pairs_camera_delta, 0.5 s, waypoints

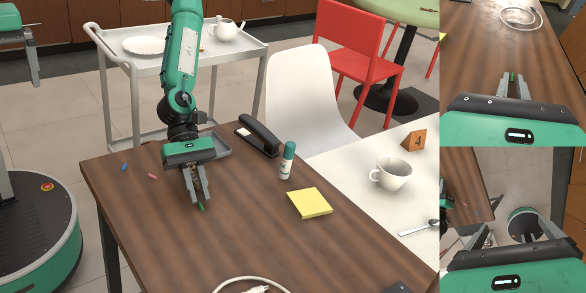R -362 -99 646, -9 81 58, -85 25 -47, 110. L -44 105 850, 26 93 -25, -92 17 -35, 17. Camera 1386, 8 -81 -58

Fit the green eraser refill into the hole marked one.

R: position x=+0 y=+0 z=+0 rotation rx=+0.0 ry=+0.0 rz=-0.1 | L: position x=+0 y=+10 z=+2
